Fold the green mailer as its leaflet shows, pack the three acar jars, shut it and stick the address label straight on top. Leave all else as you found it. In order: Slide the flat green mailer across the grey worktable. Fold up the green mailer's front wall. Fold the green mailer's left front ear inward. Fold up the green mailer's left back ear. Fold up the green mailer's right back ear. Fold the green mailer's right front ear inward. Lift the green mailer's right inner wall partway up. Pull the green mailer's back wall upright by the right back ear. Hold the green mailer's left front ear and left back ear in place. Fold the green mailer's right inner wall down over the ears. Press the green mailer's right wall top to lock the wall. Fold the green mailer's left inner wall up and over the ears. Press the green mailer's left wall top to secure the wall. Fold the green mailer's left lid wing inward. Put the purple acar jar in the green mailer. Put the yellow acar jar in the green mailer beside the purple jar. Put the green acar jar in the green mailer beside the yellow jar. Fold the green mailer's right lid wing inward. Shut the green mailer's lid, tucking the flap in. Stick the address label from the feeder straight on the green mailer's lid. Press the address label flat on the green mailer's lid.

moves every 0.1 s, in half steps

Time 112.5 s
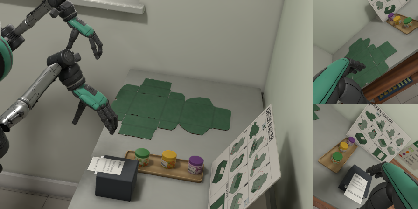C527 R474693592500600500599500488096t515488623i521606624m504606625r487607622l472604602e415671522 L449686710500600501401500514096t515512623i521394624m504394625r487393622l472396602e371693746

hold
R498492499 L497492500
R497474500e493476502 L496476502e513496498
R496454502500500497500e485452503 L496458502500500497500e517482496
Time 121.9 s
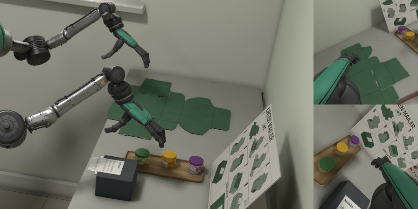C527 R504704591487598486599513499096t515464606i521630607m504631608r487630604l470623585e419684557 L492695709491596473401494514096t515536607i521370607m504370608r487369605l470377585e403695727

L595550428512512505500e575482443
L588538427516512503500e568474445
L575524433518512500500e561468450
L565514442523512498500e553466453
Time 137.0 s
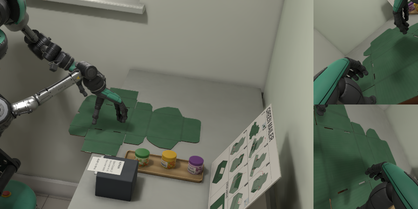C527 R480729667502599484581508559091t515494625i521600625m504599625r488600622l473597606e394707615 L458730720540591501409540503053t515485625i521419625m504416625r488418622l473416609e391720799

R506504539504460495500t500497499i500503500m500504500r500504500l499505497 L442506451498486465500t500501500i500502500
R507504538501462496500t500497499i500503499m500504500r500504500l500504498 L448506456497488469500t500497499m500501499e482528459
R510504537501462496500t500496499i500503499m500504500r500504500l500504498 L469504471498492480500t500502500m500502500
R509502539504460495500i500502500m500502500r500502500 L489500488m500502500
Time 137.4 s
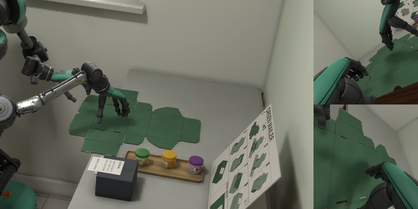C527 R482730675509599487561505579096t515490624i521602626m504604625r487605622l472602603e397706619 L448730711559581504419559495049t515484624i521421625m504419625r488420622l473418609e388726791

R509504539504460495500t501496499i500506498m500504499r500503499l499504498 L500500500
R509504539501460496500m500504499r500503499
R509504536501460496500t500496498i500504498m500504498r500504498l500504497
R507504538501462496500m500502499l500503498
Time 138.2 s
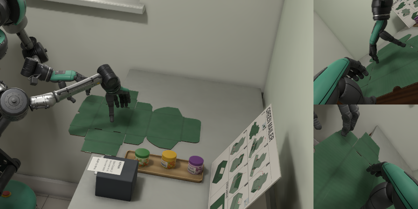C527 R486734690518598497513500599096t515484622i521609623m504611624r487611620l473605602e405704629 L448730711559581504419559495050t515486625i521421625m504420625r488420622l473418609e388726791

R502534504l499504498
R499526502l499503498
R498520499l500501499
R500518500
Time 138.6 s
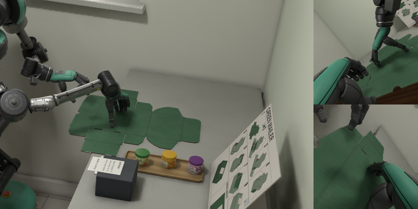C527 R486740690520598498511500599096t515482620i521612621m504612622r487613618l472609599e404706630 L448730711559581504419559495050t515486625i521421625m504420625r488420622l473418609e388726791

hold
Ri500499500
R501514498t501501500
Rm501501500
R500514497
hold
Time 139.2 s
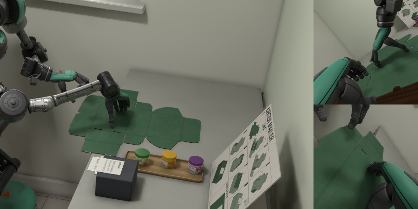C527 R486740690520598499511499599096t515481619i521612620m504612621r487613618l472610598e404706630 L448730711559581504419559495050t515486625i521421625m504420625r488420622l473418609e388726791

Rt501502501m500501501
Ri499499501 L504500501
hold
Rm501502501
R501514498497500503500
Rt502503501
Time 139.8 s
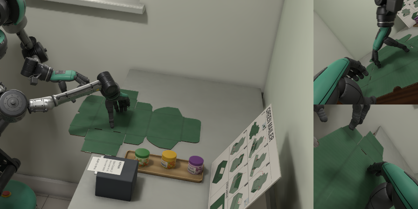C527 R486740690520598499511499599096t515481620i521612621m504612622r487613618l472610598e404706630 L448730711559581504419559495050t515486625i521421625m504420625r488420622l473418609e388726791

L502512501
Ri500499500 L503536500
Ri501499500 L503552500
L506552500
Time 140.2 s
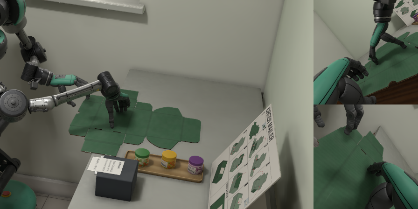C527 R486740690520598499511499599096t515481620i521611621m504612622r487613618l472610598e404706630 L448736711559581504419559495050t515486625i521421625m504420625r488420622l473418609e386727791

Rm500502500 L513540500
L525524498e510496501
L534510497
L537500497
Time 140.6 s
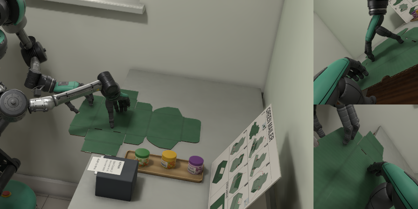C527 R486740690520598499511499599096t515482620i521611621m504613622r487613618l472610598e404706630 L452742710559581504419559495050t515486625i521421625m504420625r488420622l473418609e387726791

Rm500501500 L531486497
L520466498
Rt501503501 L514450499
L514440499
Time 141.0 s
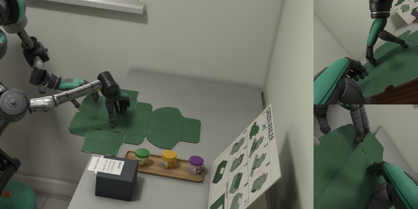C527 R486740690520598499511499599096t515482620i521612621m504613622r487613618l472610598e404706630 L457736710559581504419559495052t515488625i521421625m504420625r488420622l473418609e389726790

Rm500499500 L523438498e529492490
L531444497t500495499
L542452496t501494499
L552460494498500499500t501493499
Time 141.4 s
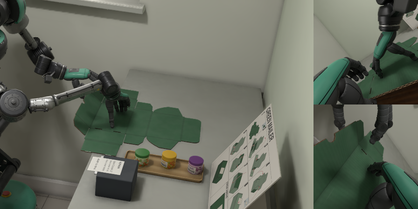C527 R486740690520598498511499599096t515481619i520612620m504613622r487613618l472610598e404706630 L463725709559581504419559495055t514491624i521421625m504420625r488420622l473418609e395724787

L558470494500500497500t501491500
Ri501499501m501499501 L563484493500500494500t502490500
L558496494501500493500t502489500e522488492
Ri502499501m501498501 L546506495499500492500e515490497
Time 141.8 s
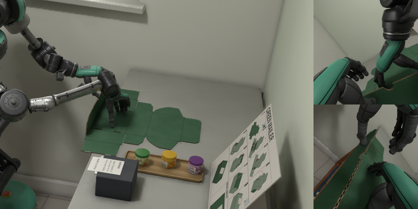C527 R486740690520598498511499599096t515482620i520612621m503613622r487613618l472610598e404706630 L474721708561579504421561495053t514489624i521421625m504420625r488420622l473418609e400722784

L535512496501500493500t503490499
L530520499
L523518498500500497500
Rt501503501 L513512500
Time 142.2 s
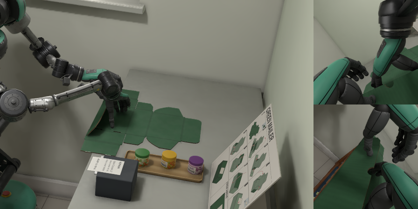C527 R486740690520598498511499599096t515482620i521612621m503613622r487613618l472610598e404706630 L480723707564577504423564495048t515484624i521421625m504420625r488420622l473418609e402721783

Rm502497501 Lt502495500
hold
Ri502499500
Lt501497500
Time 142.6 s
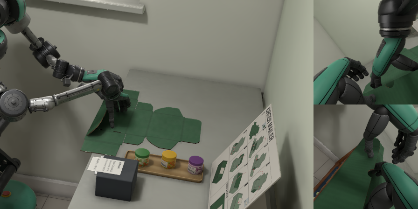C527 R486740690520598498511499599096t515482620i521612621m504613622r487613618l472610598e404706630 L480724707564577504424564495047t515482624i521421625m504420625r488420622l473418609e401721783

L490498502500500503500t501498500
Rm502496501 L471486504500500506500t501499501
L452484507499500510500t501500501
L441490508498500514500t501501500
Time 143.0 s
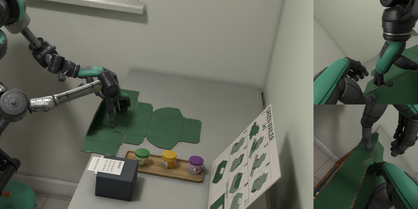C527 R486740690520598498511499599096t515482619i521612621m504613622r487613618l472610598e404706630 L473721708561579503421561495046t516482625i521421625m504420625r488420622l473418609e400722784

L438496508499500517500t501501500e488506505
Rm502496502 L442496506500500516500t500502500e492504504
Rt501504502 L448490506501500514500
L452482504501500511500t499502500
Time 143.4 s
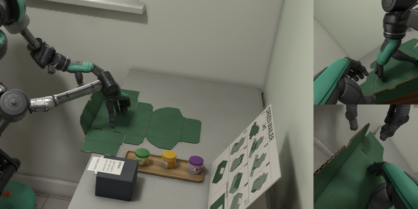C527 R486740691520598499511499599096t515481620i522612621m504613622r487613618l472610598e404706630 L462719710552585503415553495048t516484625i521421625m504420625r488420622l473418609e398723785

L463478503501500508500
Rm502496501
hold
Rt501504501
Ri500499501
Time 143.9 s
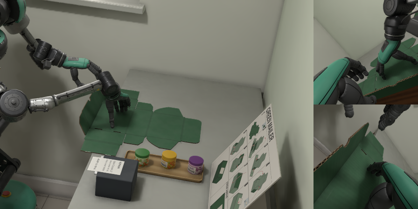C527 R486740691520598499511499599096t515481620i522612621m504613622r487613618l472610598e404706630 L458717710550586503414550495049t516485625i521421625m504420625r488420622l473418609e398724784

L491502514497494503500t499502500i500498500m500498500r500499500l500498500
L477508536498482509500
Ri500499500 L468512554498476512500t500504500i500497500m500497500r500497500l500497500
Rm501496501 L465514557498474512500e464516506
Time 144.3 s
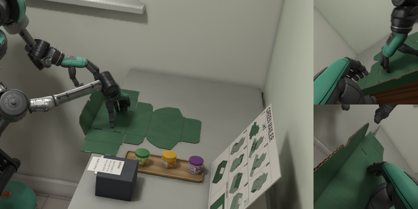C527 R486740691520598499511499599096t515482620i522612621m504612622r487613618l472610598e404706630 L454718716546589507412546486054t515487625i521419625m504418625r488418622l472415609e395725785

Ri500499500 L469518555499476510500t500503500i500497500m500498500r500497500e449524501
L477524552499480510500i500498500l500499500e442526503
L484530550499486507500m500499500e436524511
Ri500499500 L491534550499490504500m500499500e427520515
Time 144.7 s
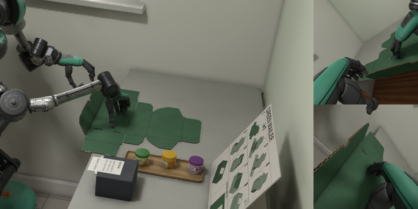C527 R486740691520598499511499599096t515482620i521612621m504612622r487613618l472610598e404706630 L448723727539592511413540473059t515490625i521416625m504417625r488416622l472413609e383730786

L498538543500494503500t500502500i500498500m500498500r500498500l500499500e433512517
L505542528503496500500
L512550513503498497500t500504500i500496500m500496500r500496500l501499500
Rt501505502 L520558501502498494500
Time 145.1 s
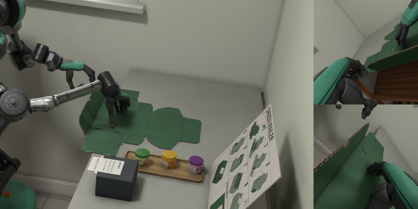C527 R486740691520598499511499599096t515482620i521612620m504612622r487613618l472610598e404706630 L449731734538592513413540470063t515492625i521414625m504414625r488413622l472412609e373731791

L527554496502500494500t500504500i500496500m500496500r500496500l501498500
Ri500500501 L528538495502502494500m500497500l500498500
L535516496501512493500t500503500i500497500m500497500r500497500l500497499
Rm502497502 L547498498501524496500l499497499
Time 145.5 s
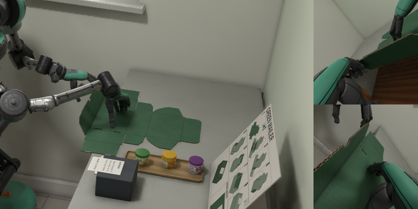C527 R486740691520598499511499599096t515482620i521612621m504612622r487613618l472610598e404706630 L455739733543590513415545473071t515496625i521410625m504410625r488409622l473410609e372730793

L551486496500532500500
Ri500499500 L549484492499538502500e529470543
Rt501504501 L541484485499538504500t500501500i501500500r500503500l500501500e530468541
Rm502497501 L534480482499538510500t500495500i500503500m500502500e535470533
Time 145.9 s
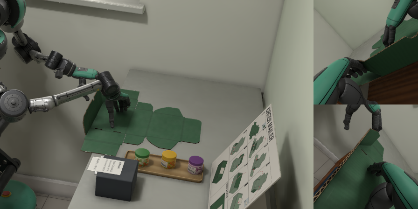C527 R486740691520598499511499599096t515482620i521612621m504612622r487613618l472610598e404706630 L464737731544590503410544495073t515497625i521410625m504409625r488409622l472409608e378725800

L528476479500536516500t501489500i500505500m500503500r500505500l500504501e540474521
L523476475500534518500t501482500i500508500m500506500e545476512
L517476470500528518500t501485499i500508500m500507500r500506500l499503499
L513480466501522517500t500484497i500511499m500510499r500505500
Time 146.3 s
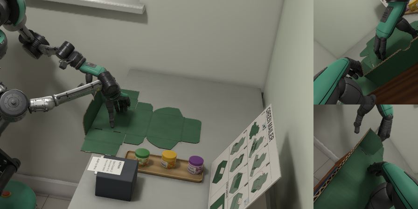C527 R486740691520598499511499599096t515482620i521612621m504612622r487613618l472610598e404706630 L468732725532594494407533517049t516481625i520420626m504415625r488414622l473416611e387720803

L506486465501514514500i500510499m500510500r500508500l500505499
L500492469501508508500t500490498i501509499m500510499
L498496472502504504500t500495499i501506499m500507499r500512500l500511500
L497498476t501493499i500505499m500505499
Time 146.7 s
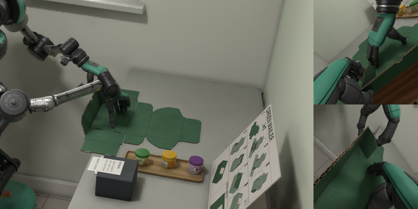C527 R486740691520598499511499599096t515482620i521612621m504612622r487613618l472610598e404706630 L468730719525597494407526524028t515472623i521431624m504427624r488424622l473423610e393720798

L497498479t501492498i500505499m500503500
L494500482t501495499i500502500m500501500l500501500
Rt502503501 L494500485t501494498i500502500m500501500
Rm501498501 L494500485t501494499i500502500
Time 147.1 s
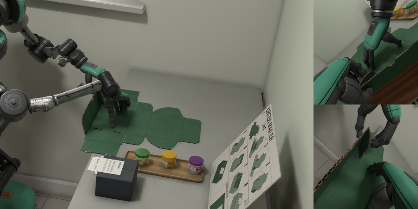C527 R486740691520598499511499599096t515482620i521612621m504612622r487613618l472610598e404706630 L467730715525597494407526524021t516467622i521434624m504430624r488431622l472428609e394721795

L496500489499500502500t500497500i500505500m500504500r500502500l500502500
Lt500502501i500502500r500506500l500506500
Rt502502501 Lt500502501i500502500m500503501r500506500l500507500
Rm501498500 Lt500499500m500502500r500505500
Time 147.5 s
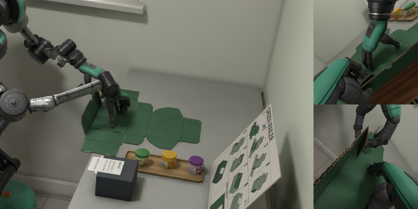C527 R486740691520598499511499599096t515482620i521612621m504612622r487613618l472610598e404706630 L466730714525597493406526524018t515468623i520436624m504434624r488436622l472434609e394722794

Ri500499500 Lm500502500l500503500
Lt500497500i500502500r500502500
hold
Rm502498501 L503504500m500501500r500502500l500502500
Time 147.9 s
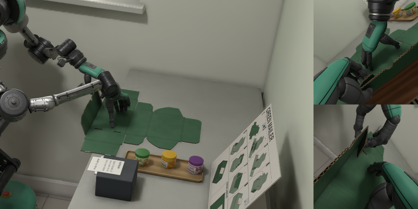C527 R486740691520598498511499599096t515482620i521612620m504612622r487613618l472610598e404706630 L466730714525597493406526524016t515468623i520437625m504435624r488439622l472437609e394722794

hold
Lt499500500r500502500
Rm502499501 Lt500501500i501500500l500501500
hold
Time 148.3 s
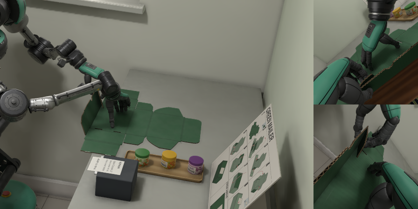C527 R486740691520598498511499599096t515482620i521612620m504612622r487613618l472610598e404706630 L466730714525597493406526524016t515468623i521437625m504436624r488441622l472438609e394722794

hold
L504500498t500497499
Ri501499501 Lt500494499i500502500m500502500
Rt502502501m502499502 L505498497t500493499
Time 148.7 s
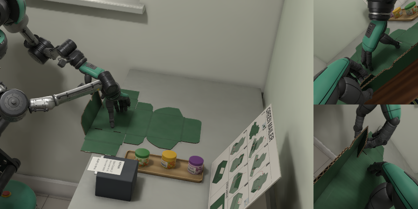C527 R486740691520598499511499599096t515482620i521612621m504612622r487613618l472610598e404706630 L466730714525597493406526524016t515468623i521437625m504437624r488441622l472439609e394722794

L507498495i499503500
L507498495i499504499m500501500r500501500l501501500
L507498495t502495498i500504499m500502500r500502500l501502500
Lt502494498
